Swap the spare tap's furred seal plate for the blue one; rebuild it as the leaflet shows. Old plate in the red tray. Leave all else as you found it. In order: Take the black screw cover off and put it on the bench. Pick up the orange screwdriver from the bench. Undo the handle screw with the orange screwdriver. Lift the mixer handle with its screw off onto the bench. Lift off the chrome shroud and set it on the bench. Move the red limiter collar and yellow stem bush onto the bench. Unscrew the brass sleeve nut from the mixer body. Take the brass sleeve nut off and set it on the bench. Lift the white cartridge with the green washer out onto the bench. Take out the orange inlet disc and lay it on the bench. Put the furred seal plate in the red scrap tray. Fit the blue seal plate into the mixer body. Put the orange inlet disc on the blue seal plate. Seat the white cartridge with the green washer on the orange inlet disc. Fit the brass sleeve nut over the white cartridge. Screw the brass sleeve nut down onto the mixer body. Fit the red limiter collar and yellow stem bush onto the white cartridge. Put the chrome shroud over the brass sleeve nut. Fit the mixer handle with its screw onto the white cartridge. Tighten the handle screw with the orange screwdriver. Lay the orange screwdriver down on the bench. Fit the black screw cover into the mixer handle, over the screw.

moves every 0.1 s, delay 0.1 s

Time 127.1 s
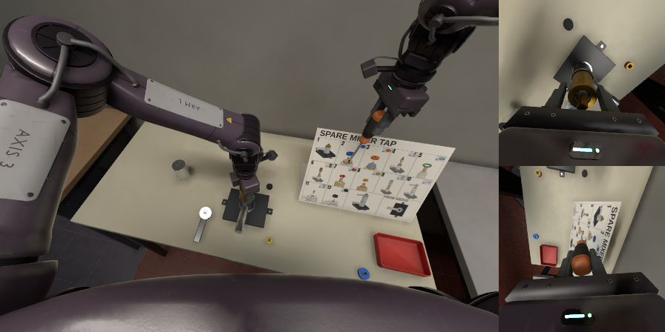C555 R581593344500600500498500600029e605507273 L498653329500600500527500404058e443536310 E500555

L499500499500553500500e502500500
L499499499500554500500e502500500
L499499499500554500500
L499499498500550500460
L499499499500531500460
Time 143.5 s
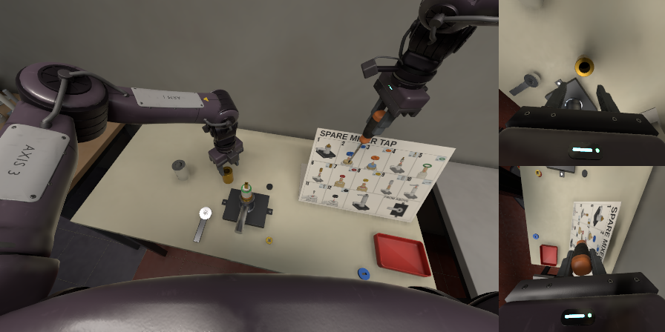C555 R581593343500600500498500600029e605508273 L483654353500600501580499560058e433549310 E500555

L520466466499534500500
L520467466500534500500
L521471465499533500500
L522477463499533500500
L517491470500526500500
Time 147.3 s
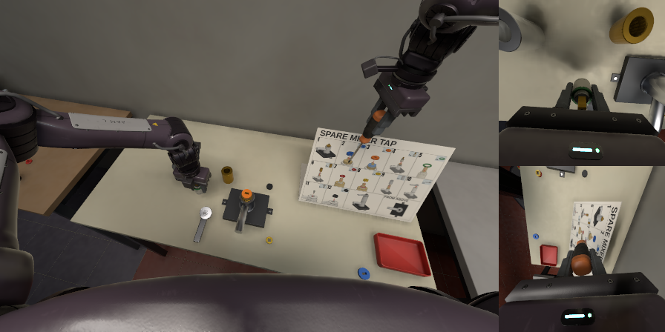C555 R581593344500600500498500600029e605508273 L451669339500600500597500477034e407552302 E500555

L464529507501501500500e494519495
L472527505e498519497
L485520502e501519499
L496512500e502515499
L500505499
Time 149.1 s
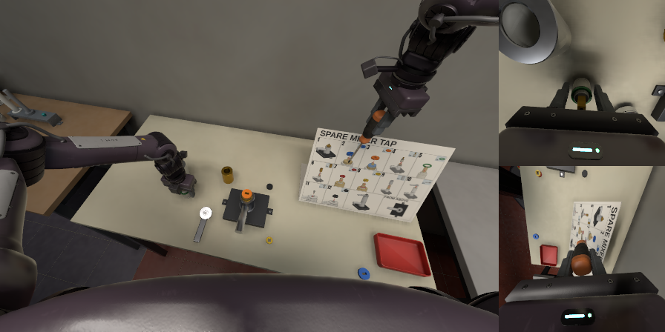C555 R582593344500600500498500600029e605508273 L437682342500600500597500476047e402563297 E500555

L500475499
L500474499
L501475499
L505475498
L513476496
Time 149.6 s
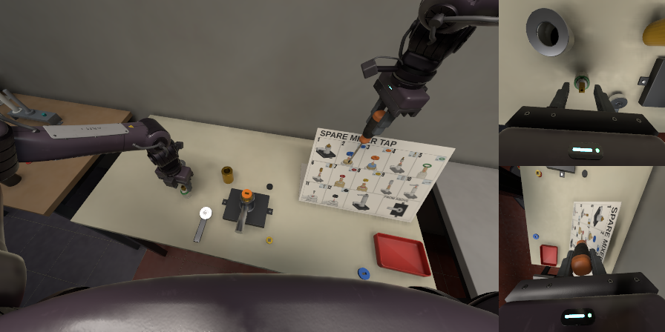C555 R582593344500600500498500600029e605508273 L437669342500600501597500476047e398556295 E500555

L527479493
L540482490
L547484489499499500500e523495517
L548486488
L549487488
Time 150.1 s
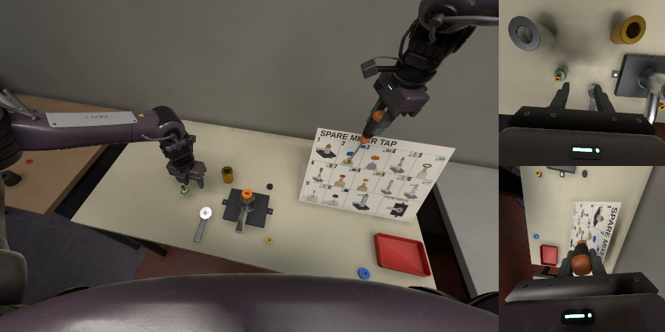C555 R582593344500600500498500600029e606508273 L454658339500600500597500477047e403552299 E500555

L548489488
L548490488
L548491488
L548492488
L547494489500499500500e540501512
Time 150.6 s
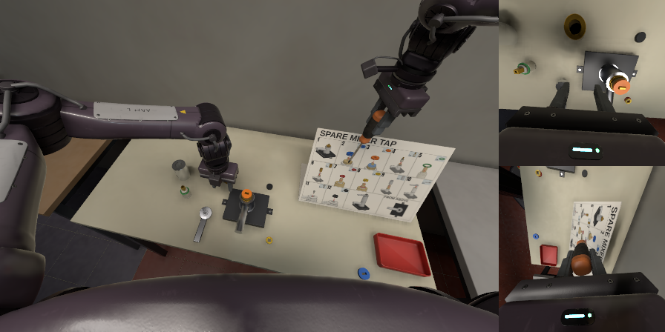C555 R581593344500600500498500600029e605508273 L481652332500600500597500477047e419552307 E500555

L537502490
L525509493
L512513496
L502512498
L498507499
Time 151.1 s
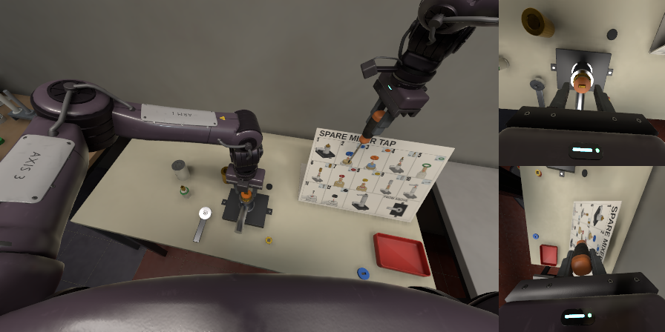C555 R581593344500600500498500600029e605508273 L498655328499600500598500478047e433555311 E500555

hold
hold
L500499499501500500460
L499499499501500500460
L498499499500500500460
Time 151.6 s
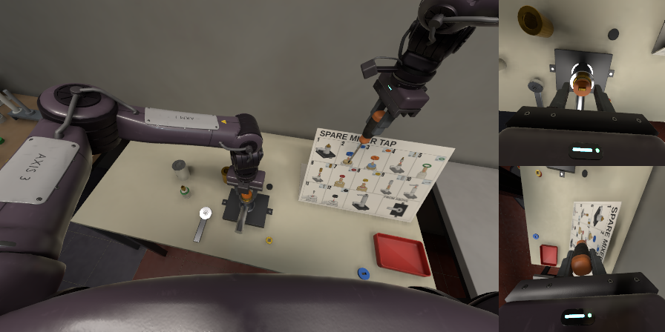C555 R581593343500600500498500600029e605508273 L498657328500600500598500478047e434556311 E500555

L498499499
L499499499500500499462
hold
L499499498500500500500
hold
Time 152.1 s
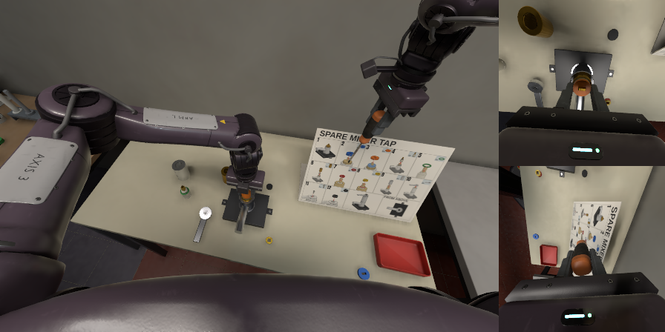C555 R581593344500600500498500600029e605508273 L498657328500600500598500478033e433556311 E500555

hold
hold
hold
L499492499
L498484498
L495480494500503500500
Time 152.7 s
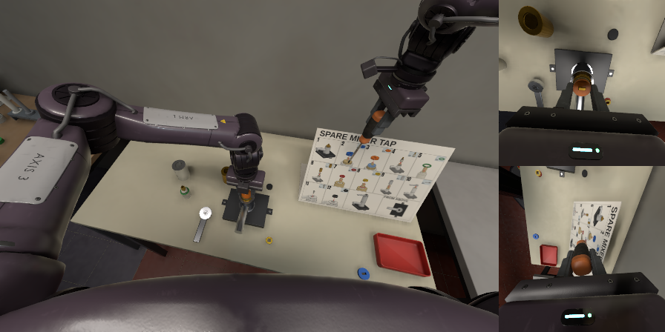C555 R581593343500600500498500600029e605508273 L498656328500600500598500478033e433555310 E500555

L489481488500507500500
L479488476500513500500
L469497465500518500500
L466508461500520500500
L467519462500520500500
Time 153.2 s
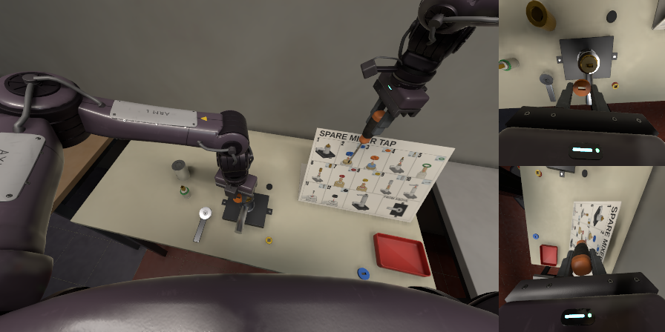C555 R581593343500600500498500600029e605508273 L490648319500600500592500460033e422550308 E500555

L472529467499520500500e482509492
L477537472499520500500
L482544479500520500500
L487548484500520500500
L492545491500518500500
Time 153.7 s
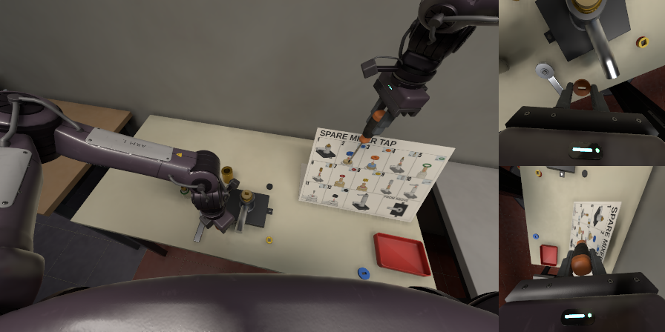C555 R582593344500600500498500600029e605508273 L476666303500600500570500428033e413557305 E500555

L495540495501515500500
L498528498501509499500e502522496
L499516499e497516495
L499506499e499508497
L499501499500500500500
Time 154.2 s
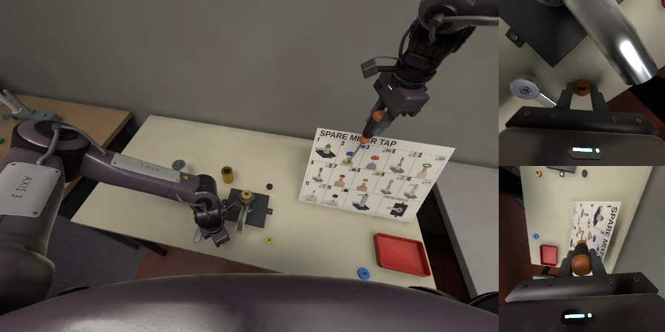C555 R581593344500600500498500600029e605508273 L474685300500600500552500415033e415569303 E500555

hold
hold
L499500499500500500514
hold
hold
hold
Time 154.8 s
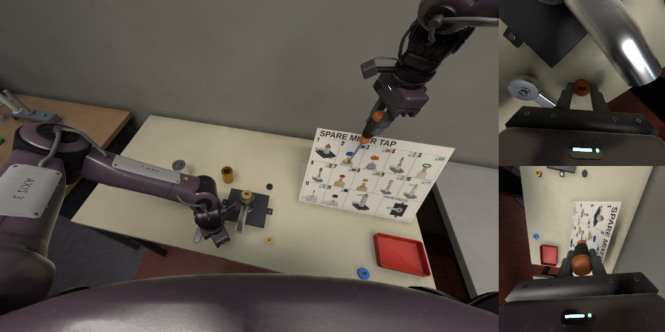C555 R581593344500600500498500600029e605508273 L474685300500600500552500415034e415569303 E500555

hold
hold
L500498499
L500490499500499500500
L500480500500497500500
L501469501500492500500
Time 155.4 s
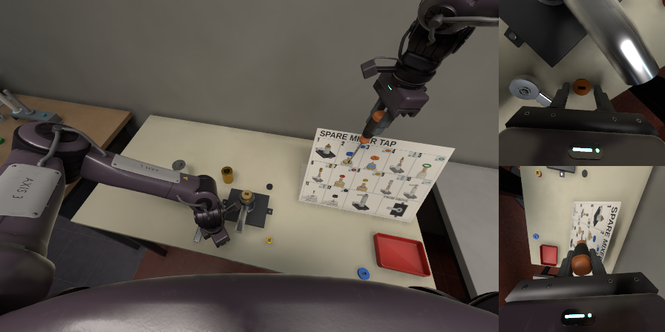C555 R581593344500600500498500600029e605508273 L474684300500600500553500415047e414568303 E500555

L503459503500486500500
L506454507500482500500
L511453512500480500500
L517457520500479500500
L523464526500480500500
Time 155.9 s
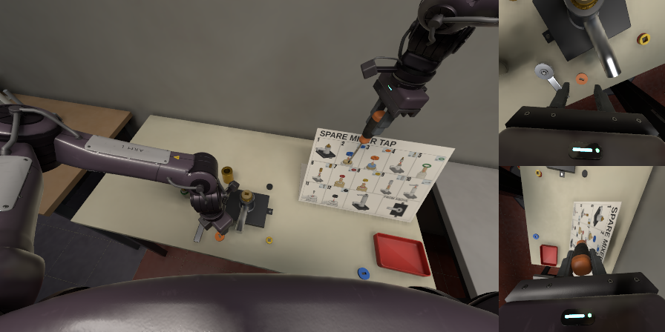C555 R582593344500600500498500600029e605508273 L477662304501600500573500432047e411559304 E500555

L528473531500480501500
L531482535500480501500e534493513
L532493536500480500500e537498512
L530503534500482500500
L520514522500487500500
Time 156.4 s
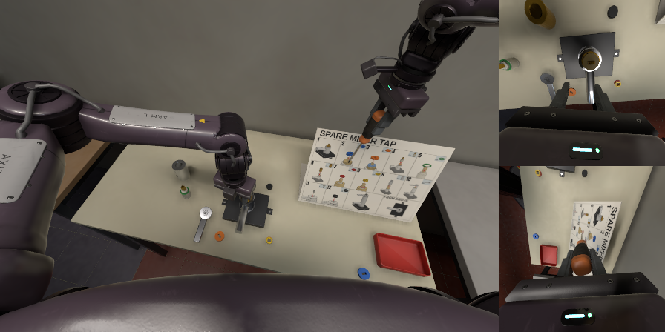C555 R581593344500600500498500600029e605508273 L492649322500600500594500465047e425554309 E500555

L508520510501493499500
L501520503501497499500
L499514500501499500460
L498507498501500500460
L499502498500500499460
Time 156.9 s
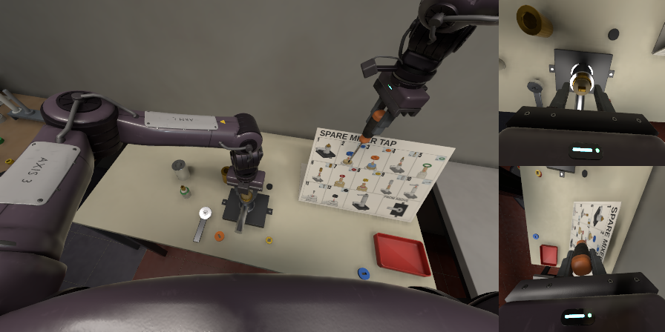C555 R581592343500600500498500600029e605508273 L498658328500600500598500479047e433559310 E500555

hold
L499499499500500500500
L499499499500501500464
hold
hold
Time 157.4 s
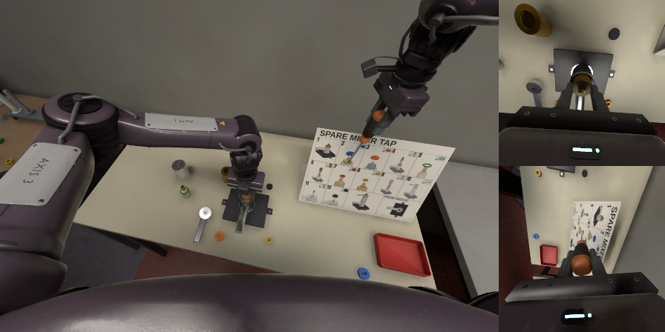C555 R581593344500600500498500600029e605508273 L498658328500600500598500478033e433560310 E500555

hold
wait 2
L499492499
L499484499
L499479499
L501477499500501500500e505481503
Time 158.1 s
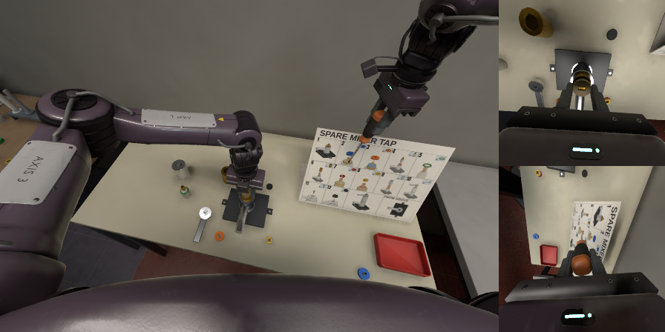C555 R581593344500600500498500600029e605508273 L498654328500600500597500478033e432558310 E500555

Re498500503 L513478501500505500500e518474503
L526484504500508500500e533476503
L533502506500510500500e541491502
L535520507501511500500
L527533505501511500500
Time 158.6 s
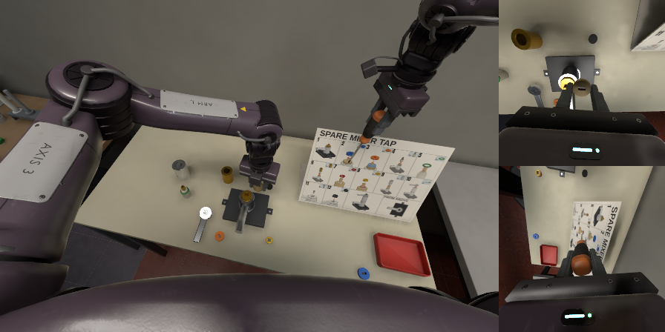C555 R581593344500600500498500600029e605508273 L510649331500600500594500465033e444548312 E500555

L517537503501510500500e526528496
L508531501500507499500
L502521499500505499500
L500510499
hold
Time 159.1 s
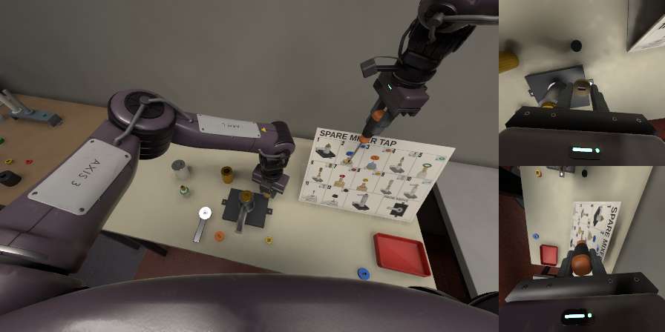C555 R581592343500600500498500600029e605507273 L518665332500600500588500452033e456559310 E500555

hold
hold
hold
B500496493
B499490482
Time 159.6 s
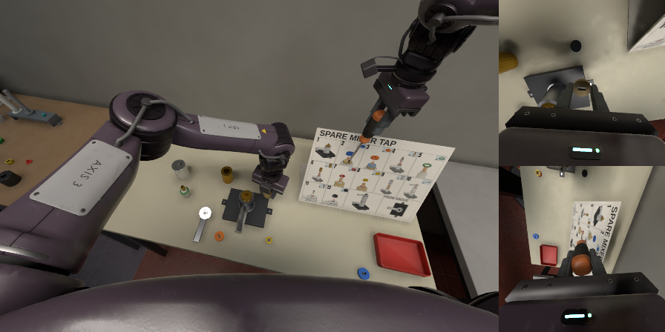C555 R581593344500600500498500600029e605508273 L518665332500600500588500452033e456559310 E500555

B499482469
B498476457
B498470446
B497465438
B497462432
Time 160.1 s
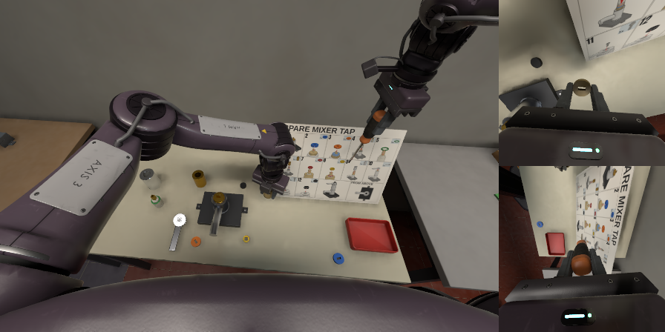C555 R582593343500600500498500600029e602508275 L518665332500600500588500452033e453559308 E500555

B496460428
L498499498 B495459425
B495459426
B496461430
B497464435
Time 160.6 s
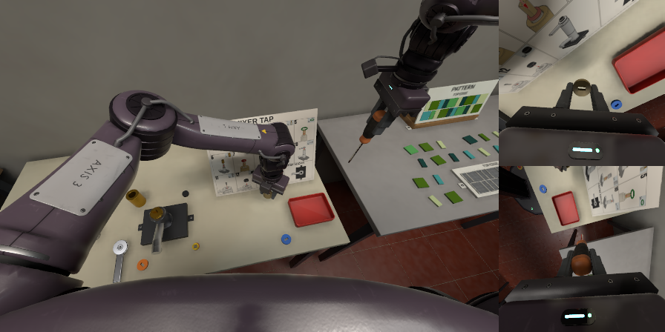C555 R581593343500600500498500600029e601508275 L518665332500600500588500452033e451559308 E500555

B497468442
B498473452
B499480464
B499487475
B499494488
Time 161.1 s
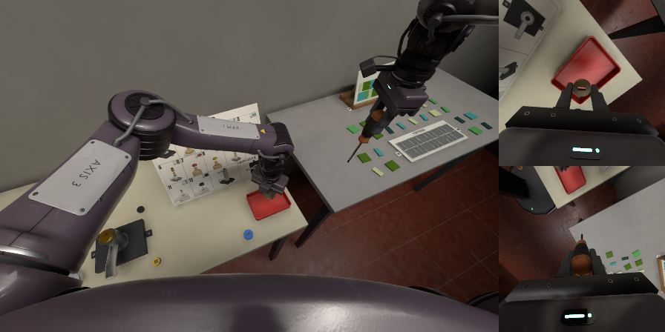C555 R580593344500600500498500600029e602507274 L516665332500600500588500452033e453559310 E500555

hold
hold
hold
hold
hold
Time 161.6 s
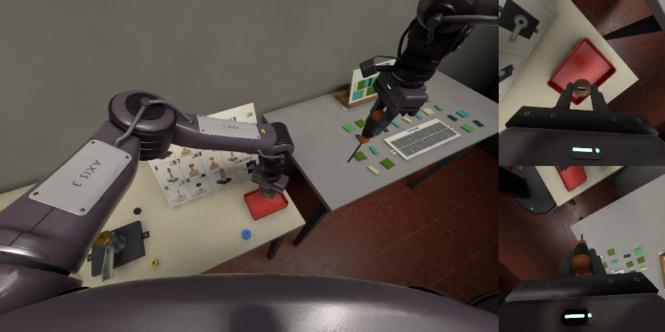C555 R581592344500600500498500600029e605507273 L518665332500600500588500452033e457559310 E500555

hold
hold
hold
hold
L495506500
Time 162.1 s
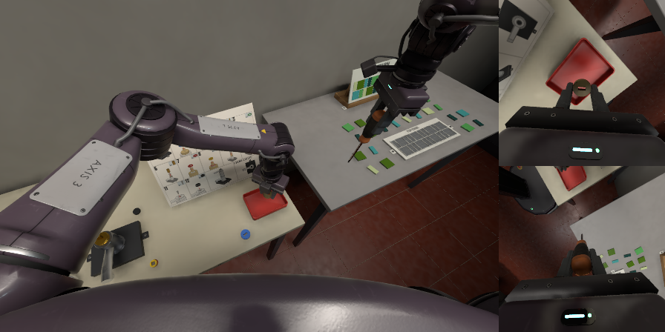C555 R581592344500600500498500600029e605508273 L518665332500600500588500452033e456559310 E500555

L493513501500499500500
L493517502500498500500
L494517501
L496511500501499500500
hold
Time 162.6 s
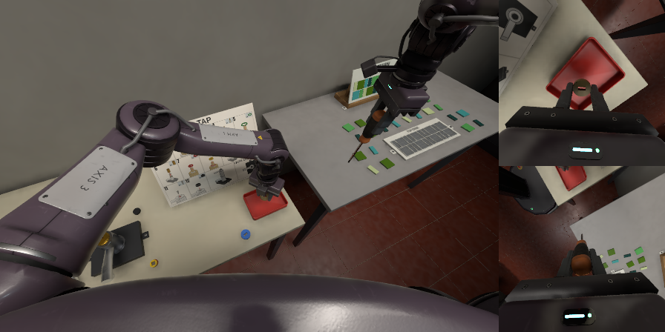C555 R581593344500600500498500600029e605508273 L515673333500600500589500454033e456563309 E500555

hold
hold
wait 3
L501506499
L503513498
L502518498
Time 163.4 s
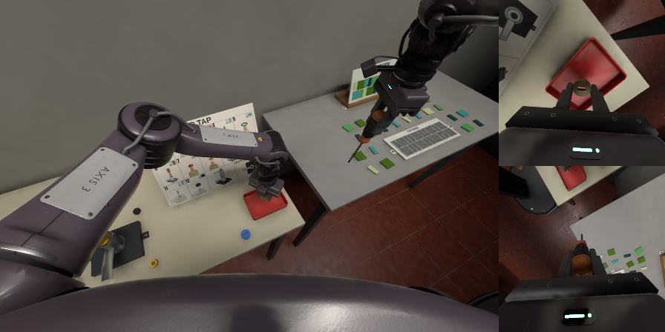C555 R581593344500600500498500600029e605508273 L515674334500600500589500454033e457565309 E500555

L500519499
L499516499
L499510499
L499504498
hold
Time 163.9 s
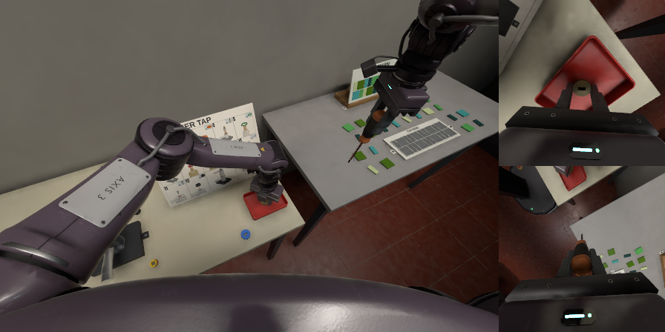C555 R581593344500600500498500600029e605508273 L516683333500600500589500454033e461571307 E500555

hold
hold
L499499499500500500511
hold
hold
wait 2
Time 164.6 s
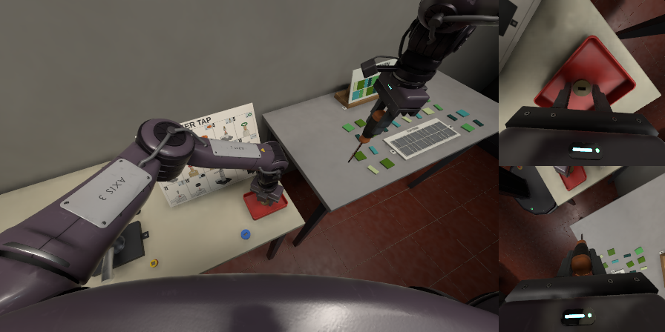C555 R581593344500600500498500600029e605508273 L516684333500600500589500454044e461571307 E500555

hold
L498495499
L498486499
L498479499
L498476497
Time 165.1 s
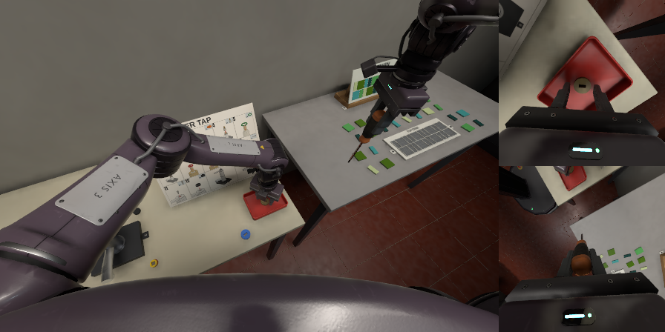C555 R581593344500600500498500600029e605508273 L516680334500600500589500454044e460569308 E500555

L493478487500497500507
L483485471500494500500
L476493459499493500500
L473499454500492499500
L472504453500492500500e470504499
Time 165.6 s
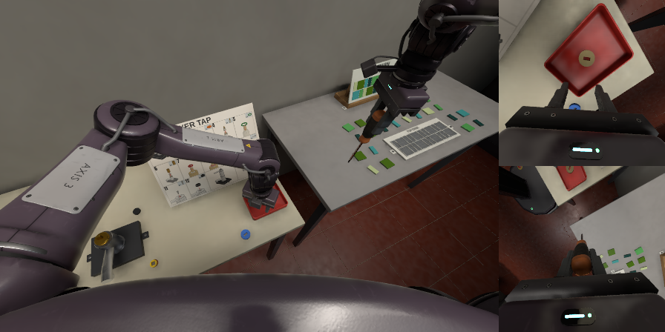C555 R581593343500600500498500600029e605508273 L508672320500600500593500462051e447564310 E500555

L473507454499492500500e477505498
L479510462499493500500
L485512473500495500500
L491510485500497500500
L496505494
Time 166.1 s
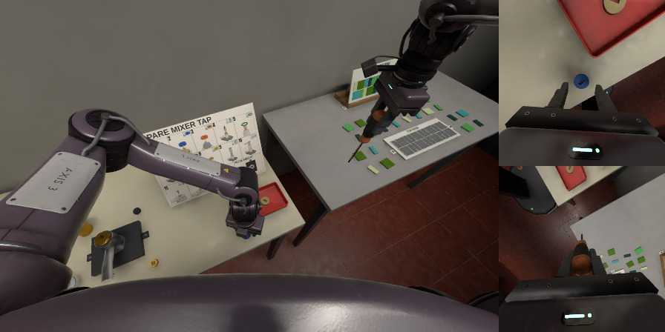C555 R581592344500600500498500600029e605508273 L497677301500600500597500474051e435567309 E500555

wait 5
L499499499
hold
hold
L500507501
L501514503
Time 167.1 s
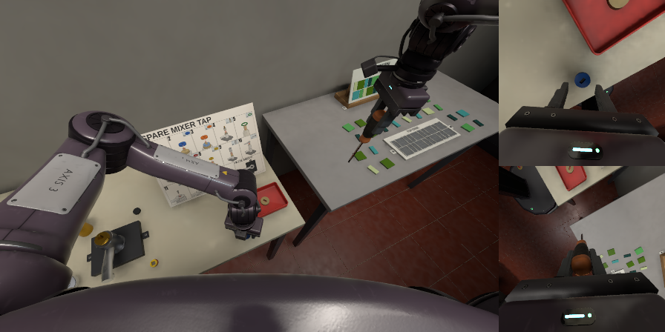C555 R581592344500600500498500600029e605508273 L497678300500600500597500475051e435568309 E500555

L500516502
L499513500
L499507499
L499502499
hold
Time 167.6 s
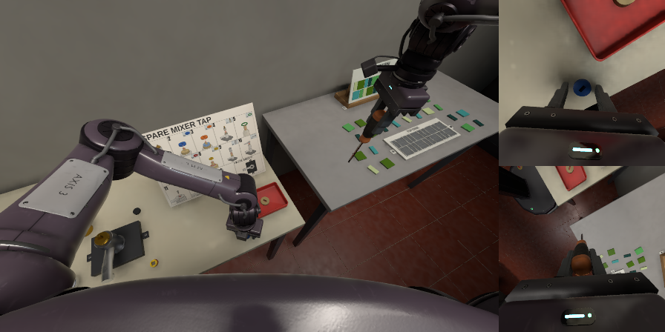C555 R581592344500600500498500600029e605508273 L497684302500600500597500475051e436572308 E500555

L499499499500500501460
L499499499500500501460
L500500499500500500460
L499500499500500499460
L499499499500500500465
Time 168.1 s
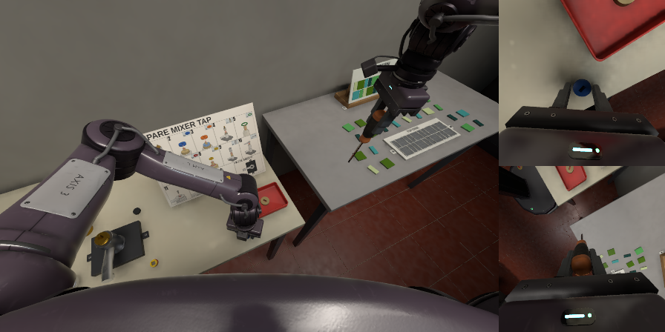C555 R581592344500600500498500600029e605508273 L497685302500600500597500475034e437572308 E500555

hold
hold
hold
hold
hold
L499492499500501499500
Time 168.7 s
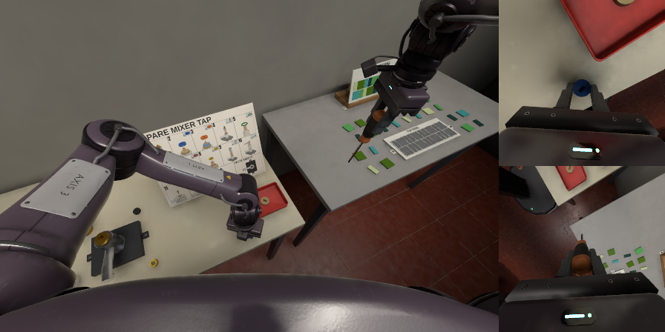C555 R581592344500600500498500600029e605508273 L497684302499600500597500475033e437572308 E500555

L499483501500503499500
L500473509500511500500
L501465517500519501500
L501462523500524501500
L502461525500526500500
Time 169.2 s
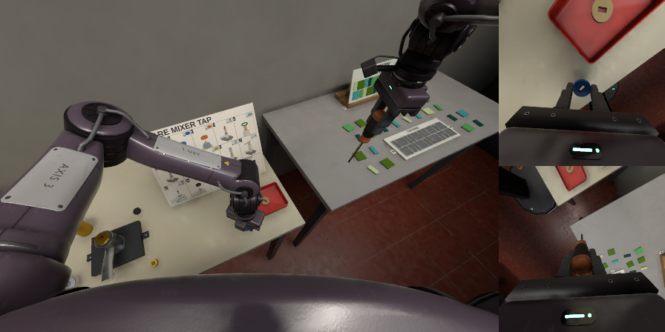C555 R581592344500600500498500600029e605508273 L498671307500600500589500455033e436564310 E500555

L502461527500526500500
L502462529500526500500e504466501
L502463530500525500500
L502467528500524500500
L502478522500519500500
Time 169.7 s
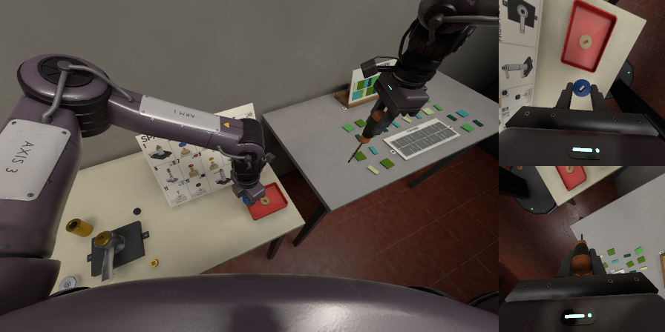C555 R581593344500600500498500600029e605508273 L500651323499600500557500418033e437546311 E500555

L501488516500512500500
L500495508500506500500
hold
hold
hold
B500502503
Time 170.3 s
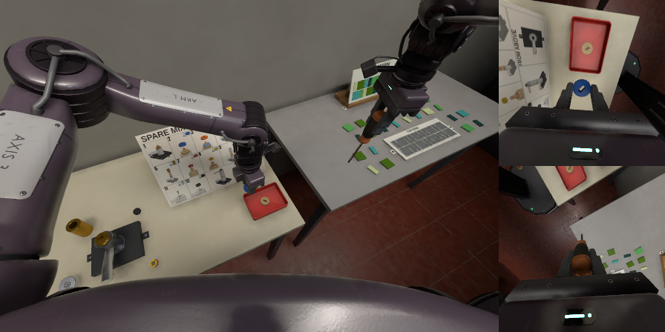C555 R581593344500600500498500600029e605508273 L500647329499600500543500410033e438541310 E500555

B500506511
B500513524
B500520537
B499526547
B498531557
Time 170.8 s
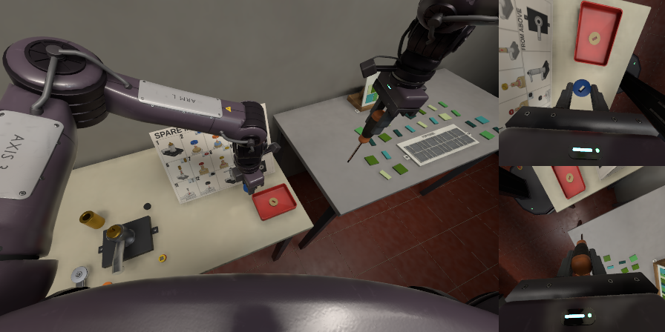C555 R580593344499600500498500600029e602508273 L499647329499600500543500410033e435541311 E500555

B498536564
B498539570
L500499498 B498540573
B497540575
B497540574
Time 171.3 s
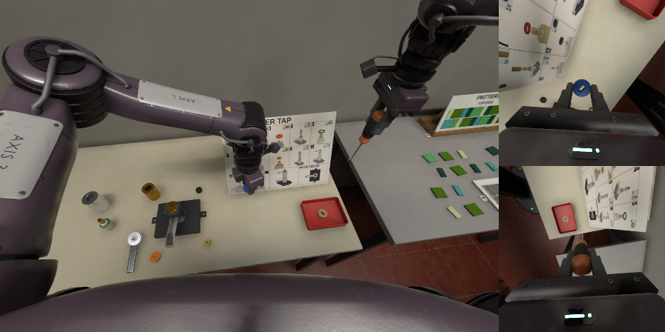C555 R581593343500600500498500600029e605507272 L500647329499600500543500410033e438541310 E500555

B497538571
B498535565
B499532558
B499527549
B499521538
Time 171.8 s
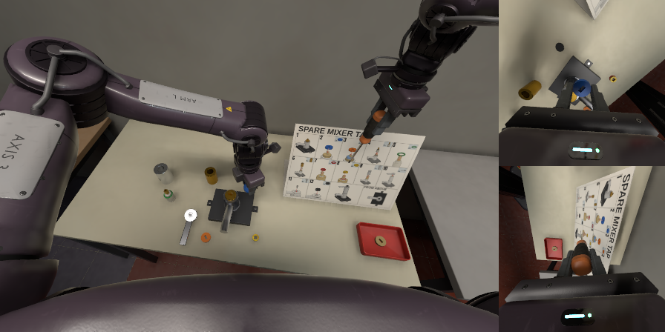C555 R582592343500600500498500600029e606508272 L501647329500600500543500410033e439541310 E500555

B499514526
B500507514
hold
hold
hold
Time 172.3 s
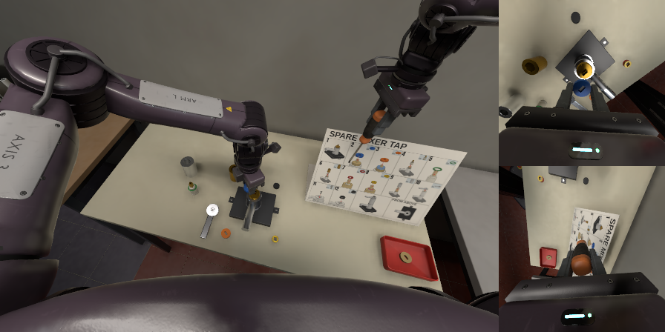C555 R582592343500600500498500600029e606508273 L501647329500600500543500410033e440541311 E500555

hold
hold
hold
hold
hold
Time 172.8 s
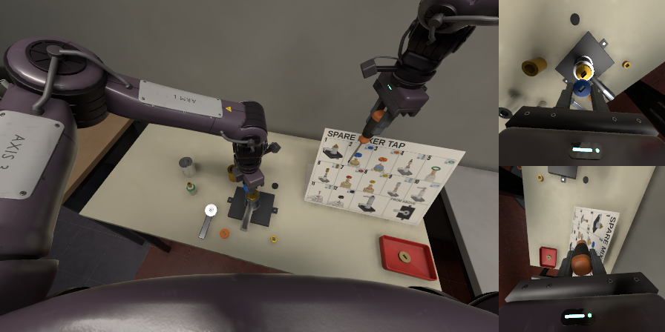C555 R581593344500600500498500600029e605508273 L500647329499600500543500410033e438541310 E500555

hold
hold
L498493499
L499490499
L504500500500501500500
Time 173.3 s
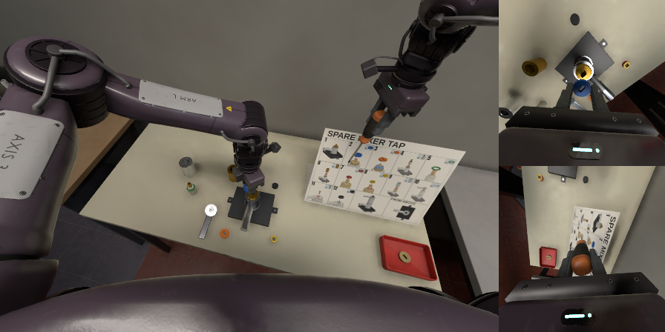C555 R581593344500600500498500600029e605508273 L500646329499600500543500410033e438540310 E500555

L509513500500502500500
L508517500
L505514500501501500500
L501508500
hold
